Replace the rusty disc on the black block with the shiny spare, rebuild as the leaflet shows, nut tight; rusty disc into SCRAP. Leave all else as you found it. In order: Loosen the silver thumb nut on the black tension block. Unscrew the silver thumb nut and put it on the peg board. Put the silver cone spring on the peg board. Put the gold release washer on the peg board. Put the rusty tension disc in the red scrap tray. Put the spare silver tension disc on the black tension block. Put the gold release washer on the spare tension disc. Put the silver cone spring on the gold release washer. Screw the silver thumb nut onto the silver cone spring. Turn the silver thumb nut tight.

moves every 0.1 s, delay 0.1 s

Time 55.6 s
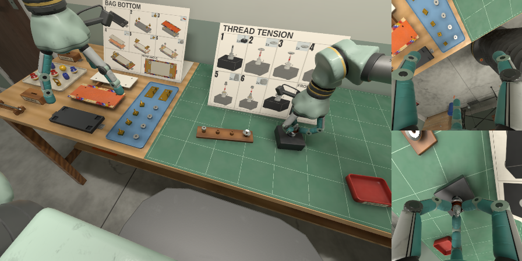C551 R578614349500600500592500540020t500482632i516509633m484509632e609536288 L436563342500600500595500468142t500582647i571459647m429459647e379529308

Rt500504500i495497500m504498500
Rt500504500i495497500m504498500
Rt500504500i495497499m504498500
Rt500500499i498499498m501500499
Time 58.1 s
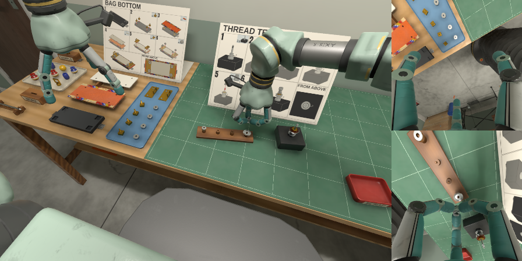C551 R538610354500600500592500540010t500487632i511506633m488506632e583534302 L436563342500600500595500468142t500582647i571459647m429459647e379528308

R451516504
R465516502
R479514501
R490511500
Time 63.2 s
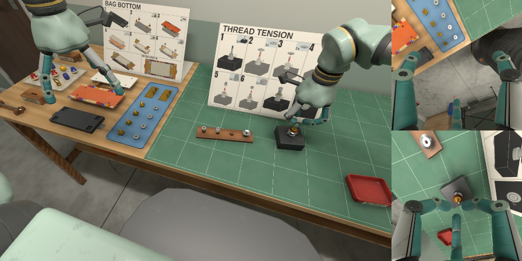C551 R577604349500600500592500540022t500481632i517509633m484509632e608530287 L436563342500600500595500468142t500582647i571459647m429459647e378529308

hold
hold
hold
hold
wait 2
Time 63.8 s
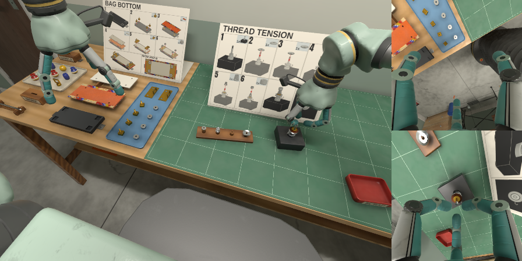C551 R578605349500600500592500540022t500481632i517509633m484509632e609531287 L436563342500600500595500468142t500582647i571459647m429459647e379529308

R500503499t500501500i498499499m502499499
R500507499t500503499i496498498m504498498
R500515498t500501500i498499499m501500500
R501519498t500502499i497498498m503498499
R501520498t500500501i499500500m500500501
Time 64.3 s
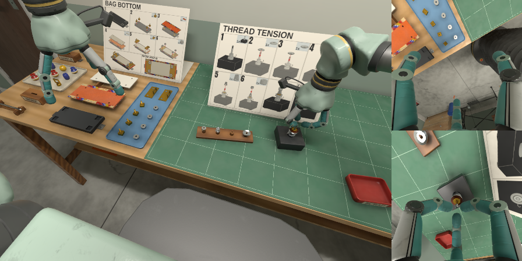C551 R578608349500600500592500540017t500483632i514508632m486508632e609532287 L436563342500600500595500468142t500582647i571459647m429459647e379529308

R501517499t500502499i497499499m503498499
R501512499t500499501i501501502m499501501
R500507498t500500501
R500504498t500500501
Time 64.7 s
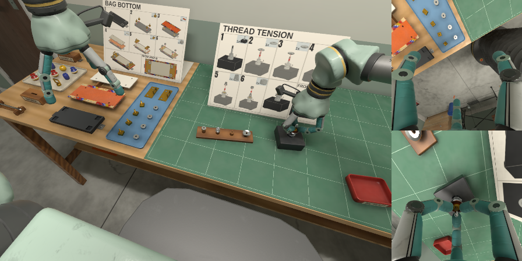C551 R578614349500600500592500540015t500484632i513508632m487507632e609536288 L436563342500600500595500468142t500582647i571459647m429459647e378529308

hold
hold
hold
Rt500505500i496497500m504498500
hold
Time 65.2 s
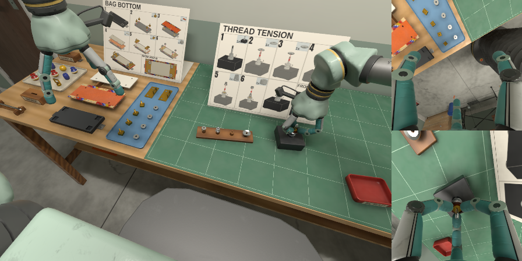C551 R578615349500600500592500540016t500484633i514508633m486508632e609537288 L436563342500600500595500468142t500582647i571459647m429459647e379529308

Rt500505500i496497500m504497500
Rt500500499i499500500m500499500
Rt500502498i497498497m503498497
Rt500503497i495497496m505497496
hold
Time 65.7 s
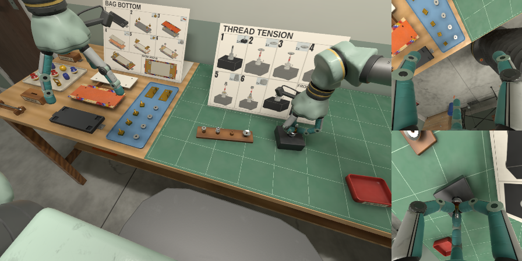C551 R578615349500600500592500540010t500487632i511506633m488507633e609537288 L436563342500600500595500468142t500582647i571459647m429459647e379529308

hold
R500497499
R500493499
R500489499
R501484498
R501482498
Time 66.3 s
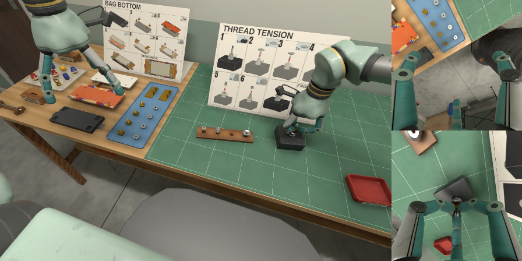C551 R578613349500600500592500540010t500487632i511506633m488507633e609536288 L436563342500600500595500468142t500582647i571459647m429459647e379529308

R501480498
R499480499
R495479499
R485482501
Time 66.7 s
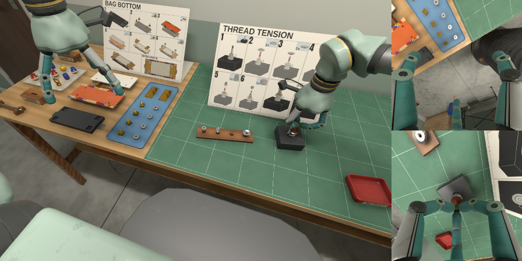C551 R578608349500600500592500540010t500487632i511506633m488507632e609532287 L436563342500600500595500468142t500582647i571459647m429459647e379529308

R472487502
R458496504
R447504505
R440510506
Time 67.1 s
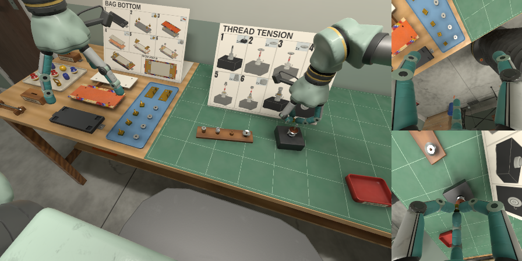C551 R571603350500600500592500540010t500487632i511506633m488507632e605530290 L435563342500600500595500468142t500582647i571459647m429459647e378529308

R437513506
R436514506
R436515506
R441517505
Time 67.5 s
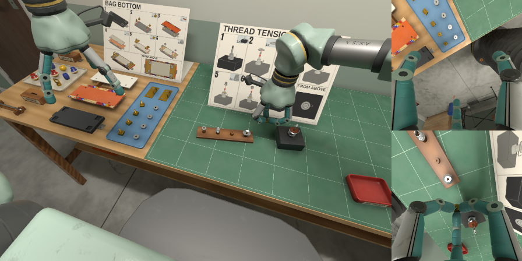C551 R551607352500600500592500540010t500487632i511506633m488507632e593532298 L436563342500600500595500468142t500582647i571459647m429459647e379529308

R449519505
R461520503
R474519502
R486515500
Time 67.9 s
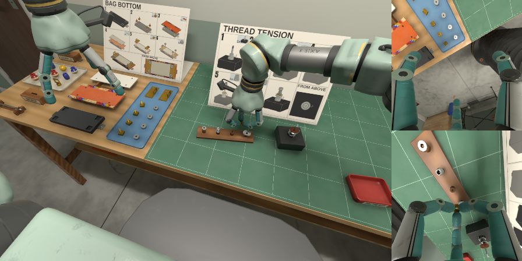C551 R534614354500600500592500540010t500487632i511506633m488507632e581537304 L436563342500600500595500468142t500582647i571459647m429459647e379529308

R494511499
R499506499
hold
hold
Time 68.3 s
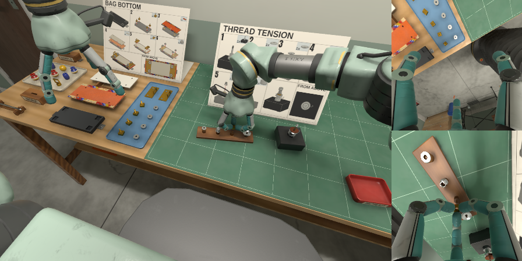C551 R530618355500600500592500540010t500487632i511506633m488507632e578540305 L436563342500600500595500468142t500582647i571459647m429459647e379529308

hold
hold
hold
R501499498
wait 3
R500501499
R500503499
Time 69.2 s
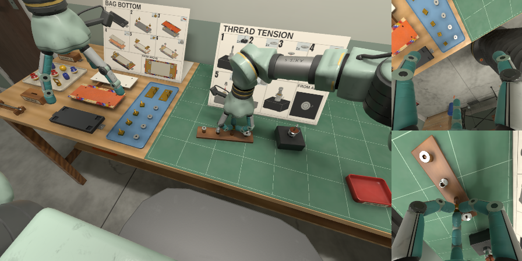C551 R530619355500600500592500540010t500487632i511506633m488507632e578541305 L436563342500600500595500468142t500582647i571459647m429459647e379529308

R500506499
R501506498
R501506498
R501506498
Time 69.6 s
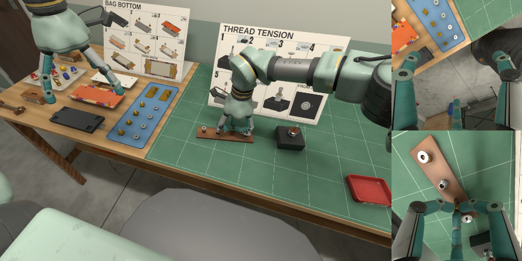C551 R530621355500600500592500540010t500487632i511506633m488507632e577542306 L436563342500600500595500468142t500582647i571459647m429459647e379529308

R501507498
R500507498
R500506498
R500504499
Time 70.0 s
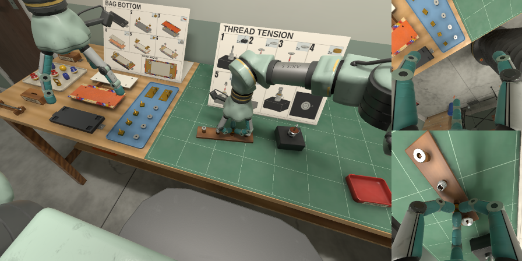C551 R530623355500600500592500540010t500487632i511506633m488507632e577544306 L436563342500600500595500468142t500582647i571459647m429459647e379529308

hold
hold
hold
Rt500502499i496499498m504497497
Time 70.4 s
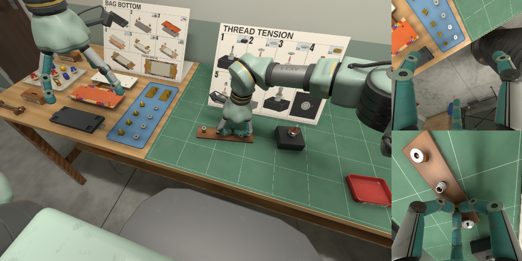C551 R530624355500600500592500540010t500487632i511506633m488507632e577545306 L436563342500600500595500468142t500582647i571459647m429459647e379529308

R501497498t500501500i499499500m502499499
R501494498t500499500i501500500m499500500
R501489498t500498500i502501500m498501500
R502481499t500496500i503502500m497502500
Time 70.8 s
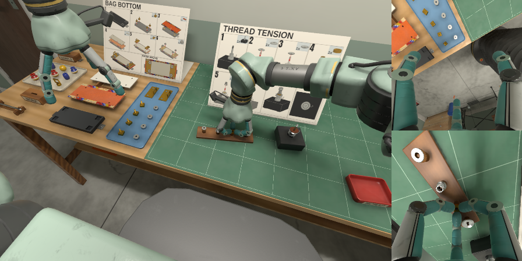C551 R530624355500600500592500540011t500487633i512506633m488507632e577544306 L436563342500600500595500468142t500582647i571459647m429459647e379529308

R506473498i503502500
R518468497
R532465495
R546469493
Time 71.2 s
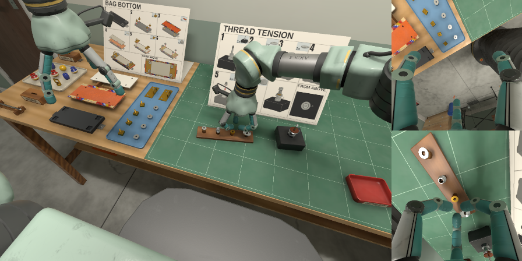C551 R533616354500600500592500540018t500483633i515508633m486509633e579539305 L436563342500600500595500468142t500582647i571459647m429459647e379529308

R556474491
R562479491
R564482491
R564483491
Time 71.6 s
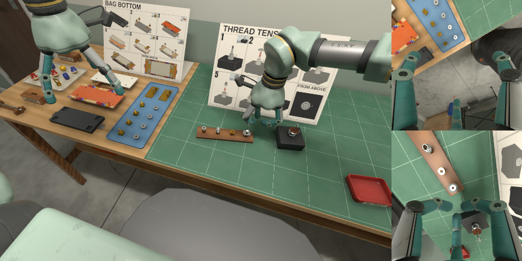C551 R550608352500600500592500540018t500483633i515508633m485509633e591533299 L436563342500600500595500468142t500582647i571459647m429459647e379529308

R563485490
R557488491
R550492492
R538498494
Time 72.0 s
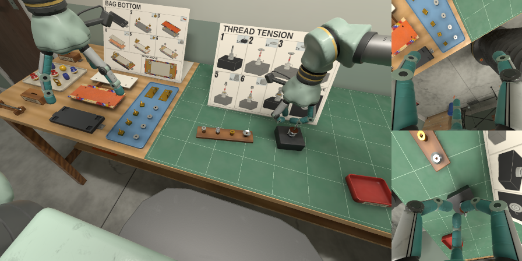C551 R570603350500600500592500540018t500483633i515508633m485509633e604529291 L436563342500600500595500468142t500582647i571459647m429459647e379529308

R526503496
R514505497
R507506498
hold
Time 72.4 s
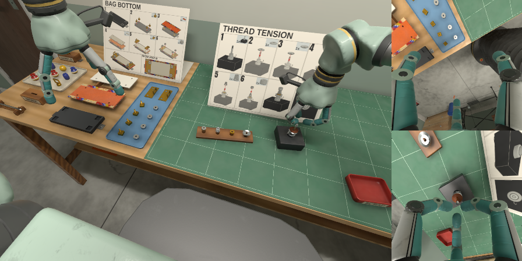C551 R578604349500600500592500540018t500483633i515508633m485509633e608530287 L435563342500600500595500468142t500582647i571459647m429459647e378529308

hold
hold
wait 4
R500503499t500492500i506504500m493504500
R500508499
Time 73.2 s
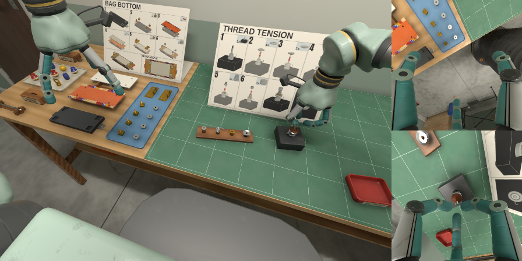C551 R578605349500600500592500540018t500483633i515508633m485509633e609530287 L436563342500600500595500468142t500582647i571459647m429459647e379529308

R500517499t500494500m494503500
R500522498
R500522498
R500518498
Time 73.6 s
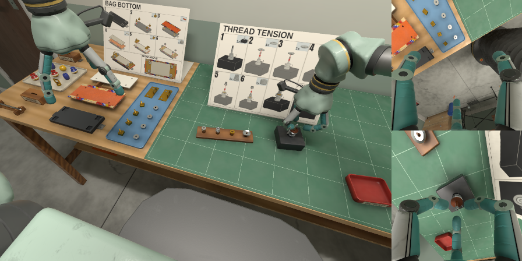C551 R578611349500600500592500540033t500475633i521512633m479512633e609533287 L436563342500600500595500468142t500582647i571459647m429459647e379529308

R501513499
R501508499
hold
hold
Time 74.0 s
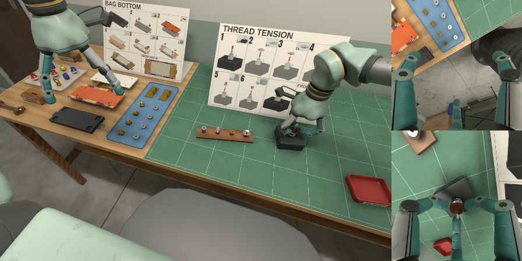C551 R578615349500600500592500540033t500475633i521512633m479512633e609536288 L436563342500600500595500468142t500582647i571459647m429459647e379529308

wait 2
R500499498t500506500i495497500m504498500
hold
Rt500506500m504497500
Rt500504500i495497500m504497500
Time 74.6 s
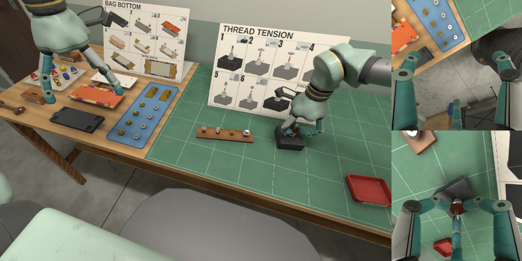C551 R578616349500600500592500540026t500480633i518510633m481511633e609537288 L436563342500600500595500468142t500582647i571459647m429459647e379529308

Rt500498500i499500500m504497500
Rt500499499i498499499m501499499
R501500499t500502498i496497497m504498497
Rt500503498i495497497m504498497
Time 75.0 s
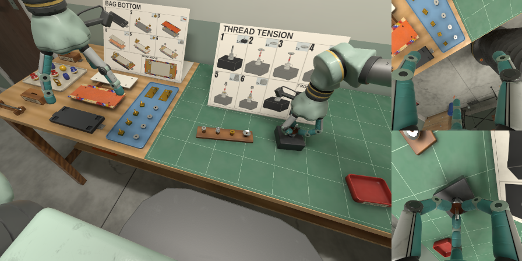C551 R578615349500600500592500540023t500480633i517510633m483509633e609537288 L436563342500600500595500468142t500582647i571459647m429459647e379529308

hold
hold
R500498498
R500494498
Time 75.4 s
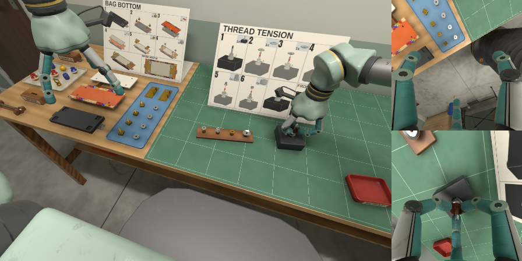C551 R578615349500600500592500540021t500481632i516509632m484509632e609537288 L436563342500600500595500468142t500582647i571459647m429459647e379529308

R500489498
R500483499
R500480499
R500479498
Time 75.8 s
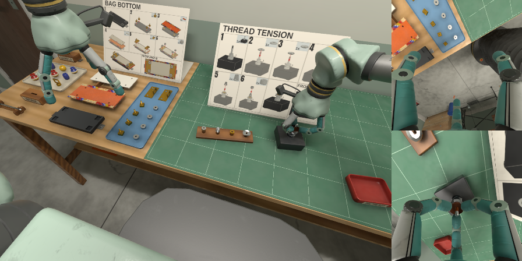C551 R578612349500600500592500540021t500481632i516509633m484509632e609535288 L436563342500600500595500468142t500582647i571459647m429459647e378529308

R501479497
R503478496
R509480489
R519484480500501500500
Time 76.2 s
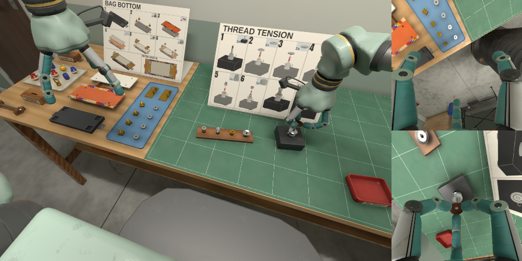C551 R579606349500600500592500540021t500481632i516509633m484509632e609531287 L436563342500600500595500468142t500582647i571459647m429459647e378529308

R530493468
R539501458500502500500
R544508452
R546511449500502500500
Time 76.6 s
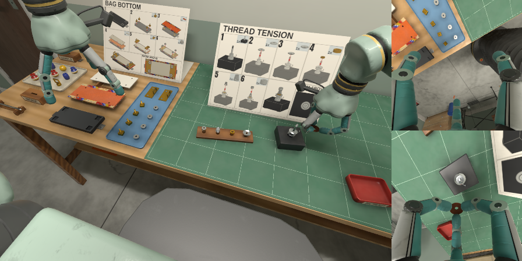C551 R588604339500600500592500539021t500481632i516509633m484509632e617529279 L436563342500600500595500468142t500582647i571459647m429459647e379529308

R547513448500502500500
R547513448
R547514448499502500500
R547514448
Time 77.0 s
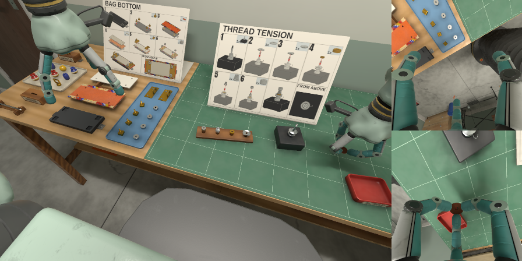C551 R603608323500600501593500537021t500481632i515509633m484509632e629531262 L435563342500600500595500468142t500582647i571459647m429459647e378529308

R544514451
R539515455500501500500
R531515464
R522516474
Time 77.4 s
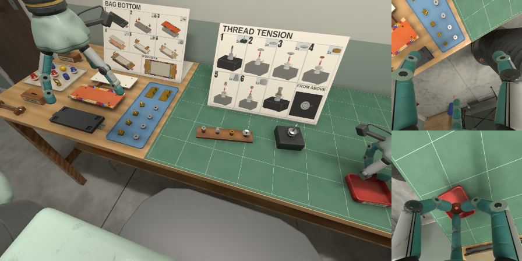C551 R617613308500600500593500536021t500481632i515509633m484509632e637534245 L436563342500600500595500468142t500582647i571459647m429459647e378529309

R514514484
R507511492
R503507496
hold
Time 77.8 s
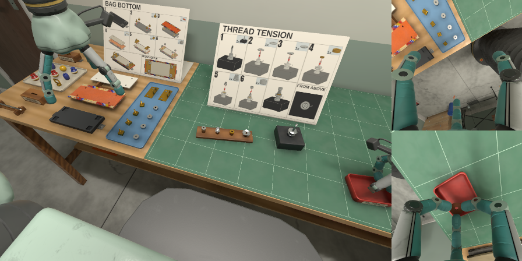C550 R624621302500600500593500536021t500481632i515509633m484509632e642541237 L438566341500600500595500468142t500582647i571459647m429459647e381532308

hold
R499499499
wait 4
R499498500
hold
hold
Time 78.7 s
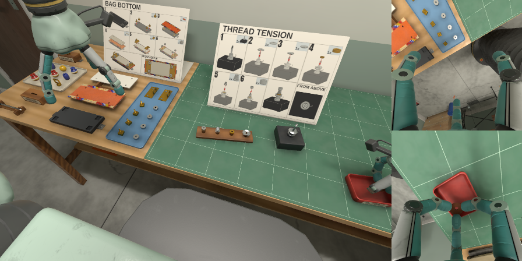C551 R622619303500600500593500536021t500481632i515509633m484509632e640538238 L436563342500600500595500468142t500582647i571459647m429459647e378529309

hold
R499502499
R499506499
R499512499
R500516499
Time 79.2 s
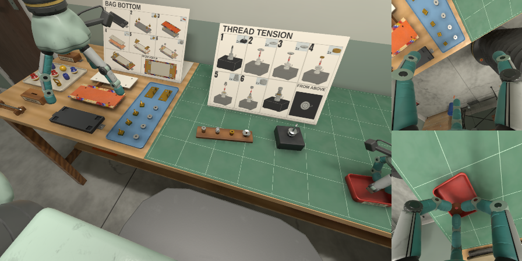C551 R621619303500600500593500536021t500481632i515509633m484509632e640538238 L436563342500600500595500468142t500582647i571459647m429459647e378529309

R500516499
R500514499
R500510499
R500506499
